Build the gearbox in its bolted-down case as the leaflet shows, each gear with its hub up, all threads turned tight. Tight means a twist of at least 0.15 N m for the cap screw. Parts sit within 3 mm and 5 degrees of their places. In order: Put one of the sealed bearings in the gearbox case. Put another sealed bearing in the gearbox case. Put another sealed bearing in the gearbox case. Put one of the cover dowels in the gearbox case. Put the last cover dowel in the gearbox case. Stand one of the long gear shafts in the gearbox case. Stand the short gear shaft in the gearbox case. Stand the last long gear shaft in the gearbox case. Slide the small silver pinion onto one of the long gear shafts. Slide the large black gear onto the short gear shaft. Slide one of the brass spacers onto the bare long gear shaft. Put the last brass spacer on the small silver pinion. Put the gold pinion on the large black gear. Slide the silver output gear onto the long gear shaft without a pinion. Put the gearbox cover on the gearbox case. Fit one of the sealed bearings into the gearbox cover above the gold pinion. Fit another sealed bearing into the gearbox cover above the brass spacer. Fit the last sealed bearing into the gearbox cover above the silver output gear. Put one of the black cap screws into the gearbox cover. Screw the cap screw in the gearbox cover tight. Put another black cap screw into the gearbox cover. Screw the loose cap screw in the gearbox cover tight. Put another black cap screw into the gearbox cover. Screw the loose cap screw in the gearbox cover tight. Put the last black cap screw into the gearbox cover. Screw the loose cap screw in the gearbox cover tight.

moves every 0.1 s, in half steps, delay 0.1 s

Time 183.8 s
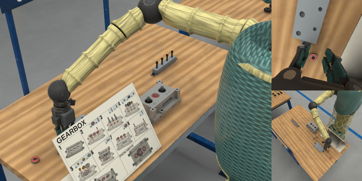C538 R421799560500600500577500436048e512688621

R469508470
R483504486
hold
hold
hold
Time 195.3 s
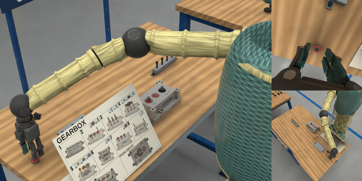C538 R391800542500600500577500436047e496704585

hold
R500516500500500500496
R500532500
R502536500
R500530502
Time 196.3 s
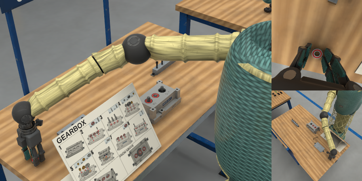C538 R391808543500600500577500436043e496710583

R500500498500500500479
hold
hold
hold
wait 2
R511482507
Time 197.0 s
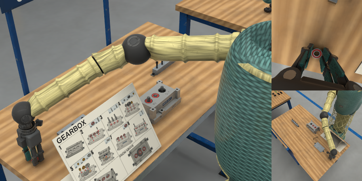C538 R391808543500600500577500436032e496710583

R526466517
R548458536
R571462548
R582462558
R586462560
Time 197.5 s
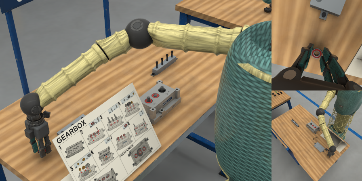C538 R402800551498600501577502437032e503696605

R588460560
R588460560
R588460560
R586462560
R586462560e562446572
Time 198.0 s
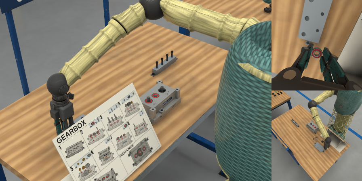C538 R425790567498600500577502437032e518681630

R586462560e567444568
R588460560e571456569
R588462560
R588464560
R588466560
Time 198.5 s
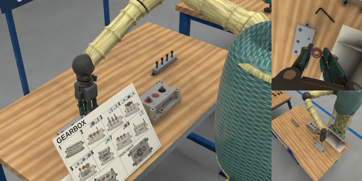C538 R449780583499600500577501437032e538668649

R588470560
R590474561
R589480563
R589484563
R591490563
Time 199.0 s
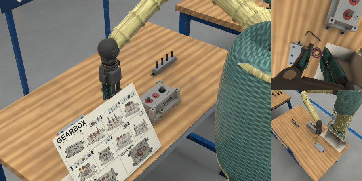C538 R472773600499600500577501437032e563661664

R591494563
R591498563
R591506563e606510540
R591512563e607516536
R591516563e607518530
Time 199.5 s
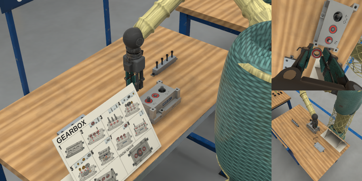C538 R494773615499600500577501437032e585661673

R589520563e610522527
R586522560e604524520
R580526554e597526515
R571526548e585526510
R554522536e566524506
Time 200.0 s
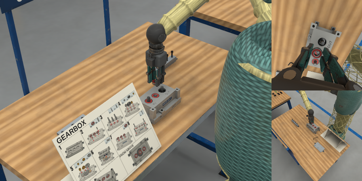C538 R518779632499600500577501437032e615668680

R535516524
R517508512
hold
R500498498
hold
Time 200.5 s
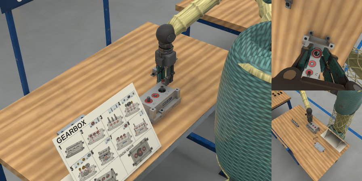C538 R527783638500600500577500437032e626671681

hold
hold
hold
hold
hold
R493502489
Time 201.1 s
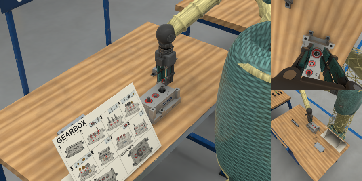C538 R527782638500600500577500436032e626671681

R486504482
R482504480
R484502482
R491502487
hold
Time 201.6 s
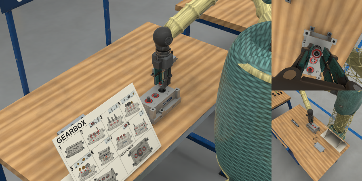C538 R523784634500600501577500436032e619670681

hold
R500498500
hold
hold
R500502498
R500506500
